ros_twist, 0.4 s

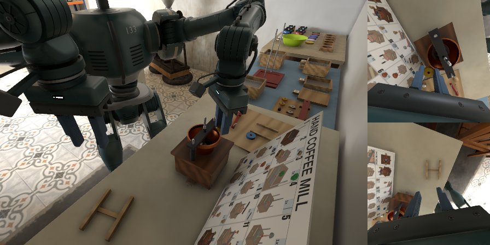R 496 -118 273, 0 -1 -100, -50 -86 1, 40. L 499 187 199, -1 0 -100, -99 15 1, 24. Base. Camera 804 -62 512, -72 32 -62, 42 91 -2

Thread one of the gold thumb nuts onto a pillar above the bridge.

right_twist: {linear: {x: 0.000, y: 0.000, z: 0.000}, angular: {x: 0.00, y: 0.00, z: 0.00}}
right_gripper: {position: 0.040}
left_twist: {linear: {x: -0.012, y: -0.129, z: 0.002}, angular: {x: -0.01, y: 0.00, z: -0.05}}
left_gripper: {position: 0.000}
cmd_vel: {linear: {x: 0.000, y: 0.000}, angular: {z: 0.000}}
